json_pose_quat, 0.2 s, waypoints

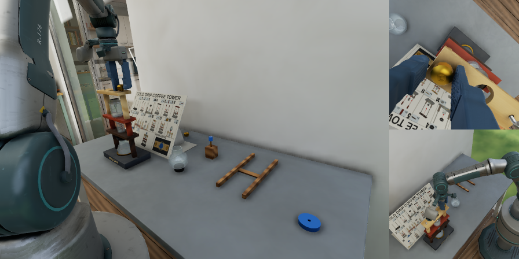R 494 361 336, 1 0 -100, -18 98 0, 38. Base. Camera -23 -320 423, 79 51 -34, 52 -85 -7
{"arm": {"position": [0.494, 0.361, 0.336], "rotation": [0.003, -0.089, 0.996, 0.002], "gripper": 0.038}, "base": [0.000, 0.000, 0.000]}

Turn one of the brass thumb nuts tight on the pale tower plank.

{"arm": {"position": [0.487, 0.357, 0.336], "rotation": [0.003, -0.343, 0.939, 0.002]}}
